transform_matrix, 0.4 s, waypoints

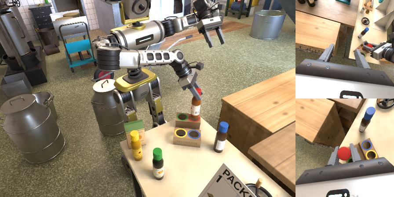R 484 15 198, 50 27 -82, 48 -88 0, 32. L 411 207 373, 66 -12 -75, -17 -98 0, 64. Base. Camera 898 -568 696, -66 47 -59, 61 79 -7
right matrix: 0.721 0.478 0.502 0.484 0.392 -0.878 0.274 0.015 0.572 -0.001 -0.820 0.198; gripper: 0.032
left matrix: 0.735 -0.173 0.656 0.411 -0.126 -0.985 -0.119 0.207 0.667 0.005 -0.745 0.373; gripper: 0.064
base: 0.000 0.000 0.000

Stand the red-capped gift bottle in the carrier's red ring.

right matrix: 0.720 0.478 0.502 0.483 0.392 -0.878 0.274 0.015 0.572 -0.001 -0.820 0.175; gripper: 0.000
